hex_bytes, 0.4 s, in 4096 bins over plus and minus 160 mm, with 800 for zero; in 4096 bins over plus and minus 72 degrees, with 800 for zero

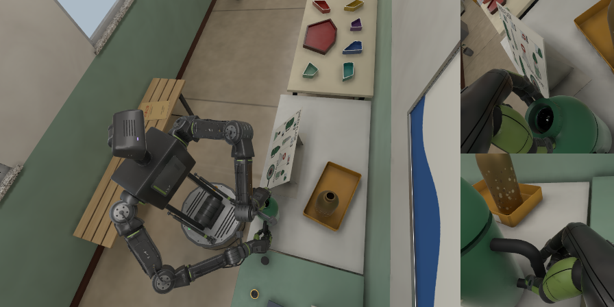R -86 1235 193, 19 70 69, 96 1 -27, 2, tips 15 35 124, 16 60 126, 6 44 74, -9 40 66, -21 39 60. L -70 1063 291, 0 100 0, -45 0 -89, 51, tips 15 -13 124, 23 -79 125, 6 -78 125, -10 -43 56, -22 -42 51. Base. Camera 1327, -19 87 45, 98 21 0

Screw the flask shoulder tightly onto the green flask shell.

800800800800800800F9C8008008008008008008008008008008008008008008007FC7FE836800800800A0E7F47E17FF80080D7FF800800800800800800800800800800800800
